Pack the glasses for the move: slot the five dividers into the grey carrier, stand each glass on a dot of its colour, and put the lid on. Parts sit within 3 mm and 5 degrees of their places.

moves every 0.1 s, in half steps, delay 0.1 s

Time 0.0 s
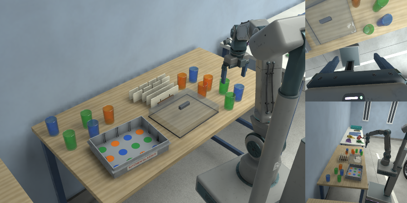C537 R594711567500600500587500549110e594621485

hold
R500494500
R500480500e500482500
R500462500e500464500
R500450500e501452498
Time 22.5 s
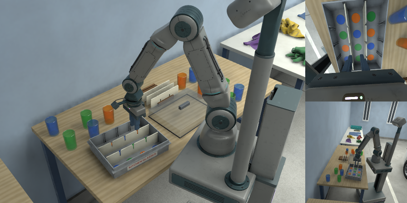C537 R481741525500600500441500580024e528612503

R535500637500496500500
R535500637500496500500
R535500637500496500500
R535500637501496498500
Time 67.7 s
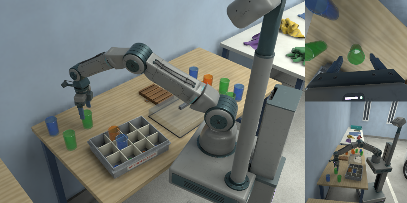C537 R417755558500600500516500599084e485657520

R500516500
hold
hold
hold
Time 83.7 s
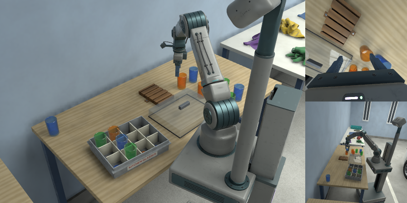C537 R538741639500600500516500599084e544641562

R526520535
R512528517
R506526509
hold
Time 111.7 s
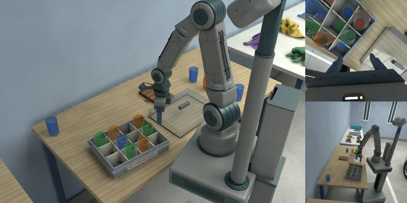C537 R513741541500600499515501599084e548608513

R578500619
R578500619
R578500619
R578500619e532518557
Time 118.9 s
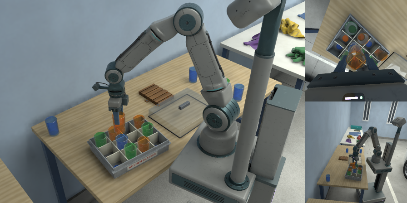C537 R459727510501600501515499599055e526614509

R459516454
R478524476
R490532490
R495526494
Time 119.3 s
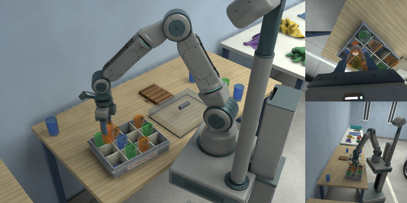C537 R451731501500600500515500599055e519618508

R498514499
hold
hold
hold
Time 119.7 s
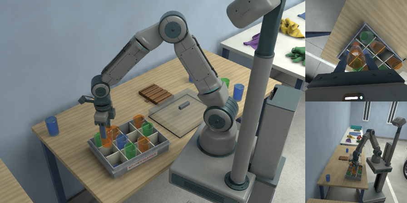C537 R451734501500600500515500599055e517618508

hold
R503516500
R503538500
R500568500
R500586500
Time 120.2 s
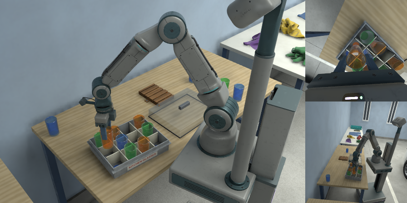C537 R451739501500600500515500599055e513621509

R500582500
R500564500
R502542501
R503526500
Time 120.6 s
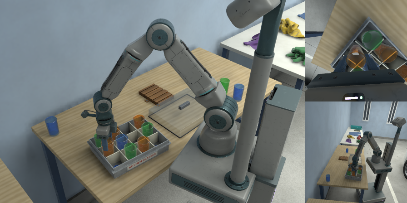C537 R451754501500600500515500599055e505628510

hold
R500502500
hold
hold
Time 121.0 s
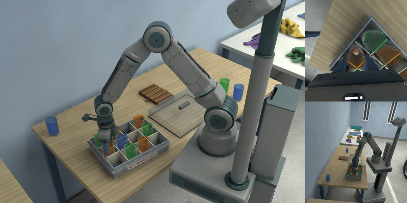C537 R451756501500600500515500599055e504628510

hold
R500502500500500500514
hold
hold
hold
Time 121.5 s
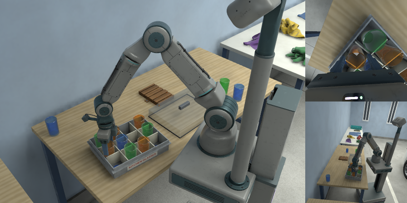C537 R451757501500600500515500599069e504628510

R500490500
R500474500
R503452502
R508430506
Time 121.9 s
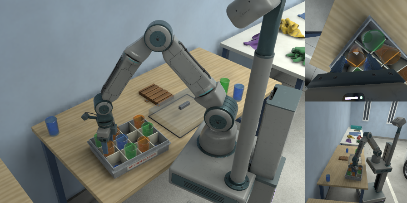C537 R451752501500600500515500599069e507626510

R524432521
R549454545e561464519
R575478567500500500515
R591492582
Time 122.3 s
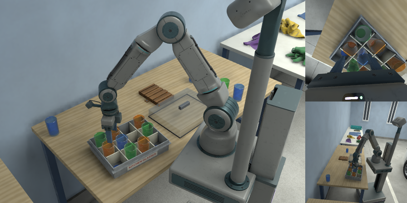C537 R460742509500600500515500599071e519618512

R602498587
R605500590
R604500591
R604500591
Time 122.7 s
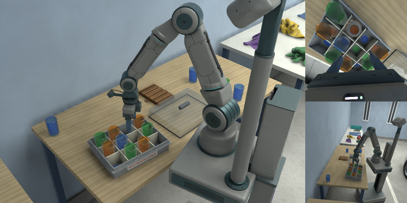C537 R481741527500600500515500599084e534613516

R602500590
R604500591
R604500591
R604500591
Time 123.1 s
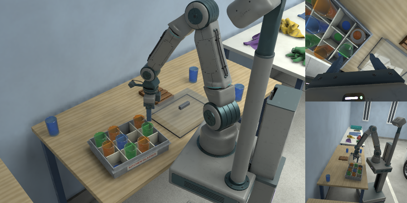C537 R502741545499600500515500599084e545610519

R602500590
R602500590
R602500590
R604498591
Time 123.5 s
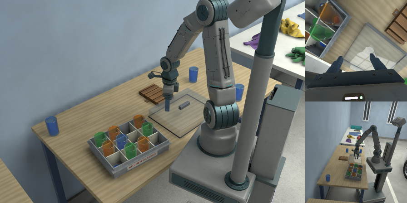C537 R523742563499600500515500599084e555610524

R604498591e549510537
R604500591e550514540
R604500591e550518540
R602500590
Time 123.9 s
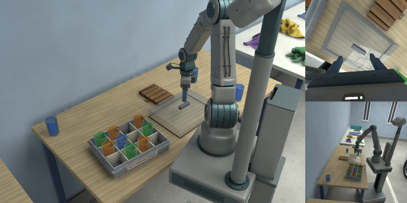C537 R545741582499600500515500599084e565613532

R602500590
R602500590501500498500
R602500590
R602500590
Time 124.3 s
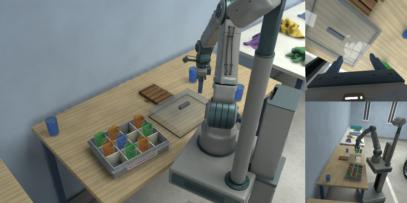C537 R566741600500600500515500599084e575619541

R604500591
R604500591
R600500586
R594500581
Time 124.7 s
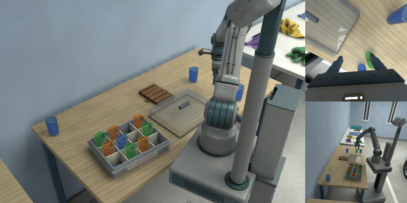C537 R587741618500600500515500599084e586628550

R576504568
R552510547
R528520526
R513526512
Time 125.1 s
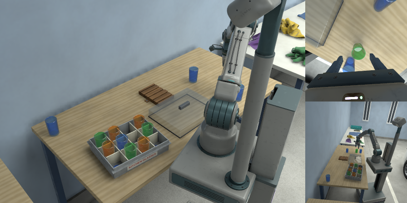C537 R599743629500600500515500599084e592636556

R506526505
hold
hold
hold
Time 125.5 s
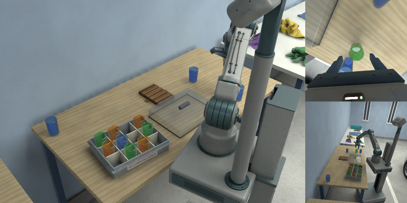C537 R600747630500600500515500599084e592638558

hold
hold
R499510502
R498522503
R498538503
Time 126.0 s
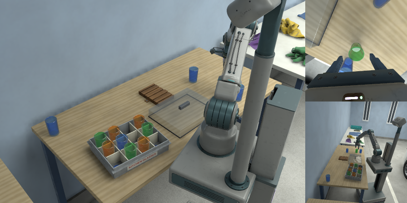C537 R600749630500600500515500599084e592639559

R499544502
R500540500
R500528500
R501516498
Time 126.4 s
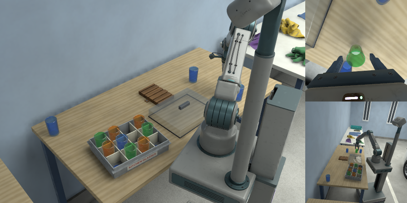C537 R600757630500600500515500599084e593643562

hold
R500500500
hold
hold
R500500500500500500465
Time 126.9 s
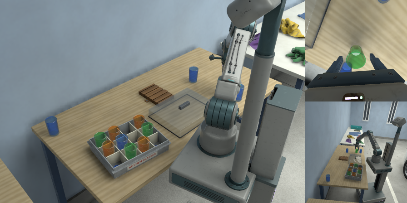C537 R600757630500600500515500599084e593643562

hold
hold
hold
R498490499
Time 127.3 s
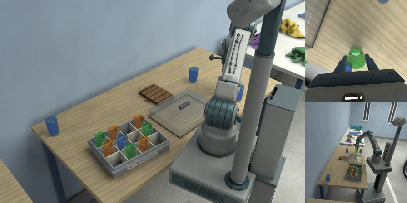C537 R600757630500600500515500599055e593643562

R498472499500500500492
R500442500
R500406500e498458466
R489386494e491448456
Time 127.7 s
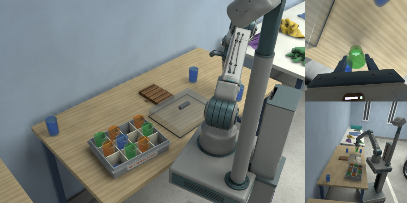C537 R599747630500600500515500599055e592638558

R470384483
R440408467
R409440451
R387472440
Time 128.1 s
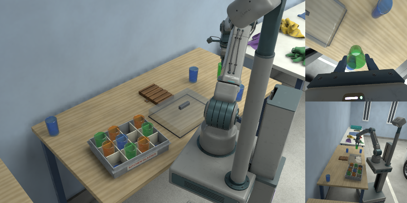C537 R588728624500600500515499599055e586626548

R378490435
R377498434
R375500433
R374500435
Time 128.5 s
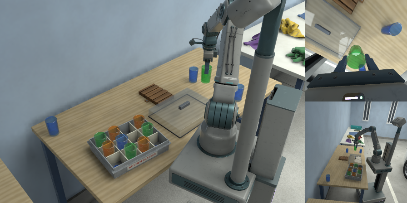C537 R563727611500600500515500599055e574618539

R374498435
R376498431
R378500430
R380500427
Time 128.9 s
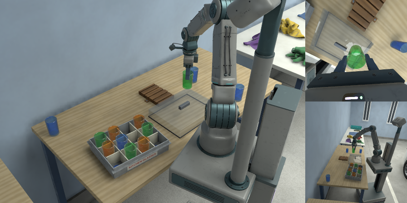C537 R538727597500600500515499599055e564614533

R382500421
R390498414e466488472
R397498404e470488470
R404498398e471490465
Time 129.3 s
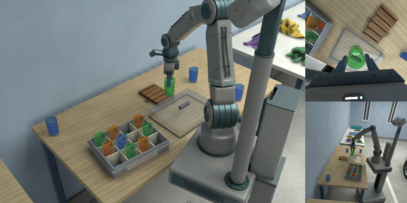C537 R515727580501600500515499599055e556611527

R409500391
R416500386
R424500382
R432498378
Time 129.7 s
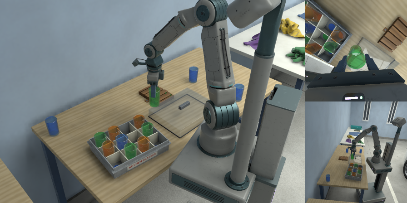C537 R497727557501600501515499599055e550609519

R434498375
R437498377
R439500381
R450506400
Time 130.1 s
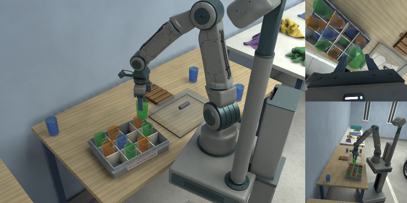C537 R484727532501600501515499599055e545608511

R466516429
R480526460
R490532480
R496528492
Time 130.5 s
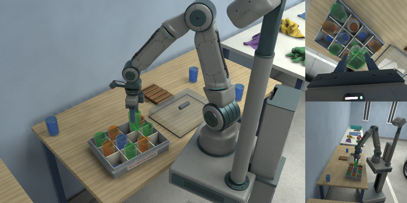C537 R479732522501600501515499599055e539610512

hold
R500502500
hold
hold
hold
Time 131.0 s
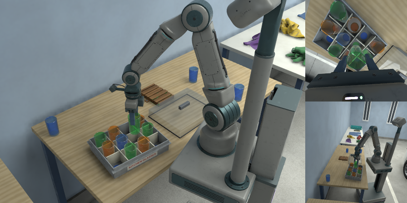C537 R479734521500600500515500599055e538610513

R499516502
R500538500
R500568500
R502586501
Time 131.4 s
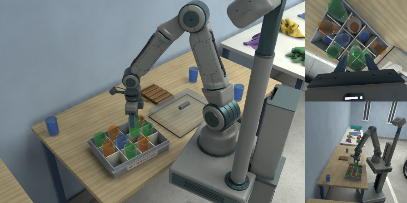C537 R479741521500600500515500599055e533613516

R502582501
R500564500
R501540498
R501524498
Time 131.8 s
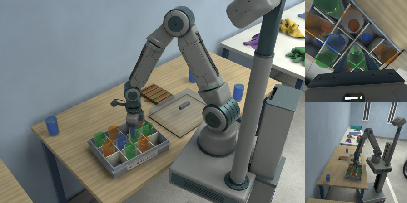C537 R479755521500600500515500599055e522620521

R500510500
hold
hold
R502500501
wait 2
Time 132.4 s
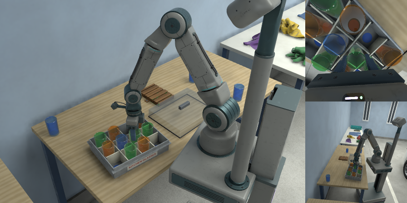C537 R479756521500600500515500599055e521620521

R500500500500500500514
hold
hold
hold
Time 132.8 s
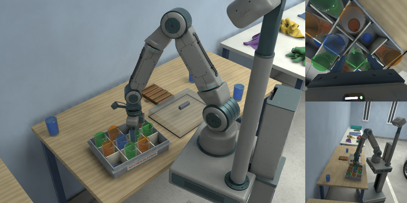C537 R479756521500600500515500599069e521620521

R500492500
R500476500
R503452502
R508428506
R527426518e575462487
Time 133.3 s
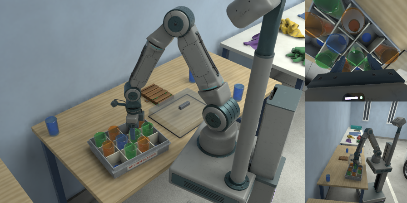C537 R479750521500600500515500599069e528616519

R553444535
R581464556500500497515
R596474568498500496500
R607478574498500496500
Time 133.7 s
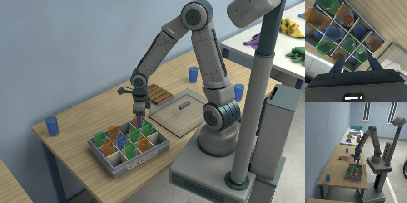C537 R491739530501600500515500599084e544609516

R613482576499500494500
R613482576
R613484576501500496500
R612486577501500496500
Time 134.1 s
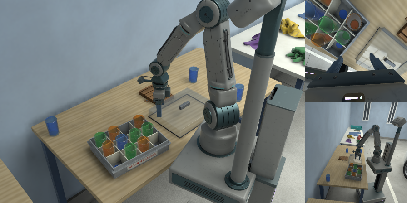C537 R514735545503600499515500599084e555606512

R612490577
R612494577501500496500
R614498579501500496500
R614500579501500496500
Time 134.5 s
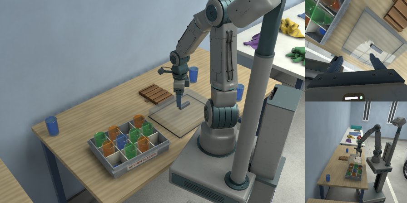C537 R537733560505600499516500599084e561606513

R614504579501500496500
R614508579499500494500
R614512579
R612514580499500494500e545524557
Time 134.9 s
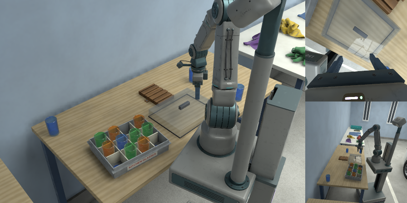C537 R560734575507600498516501599084e568609522

R612514580
R612512577501500496500
R612512577502500494500
R612514577500500493500
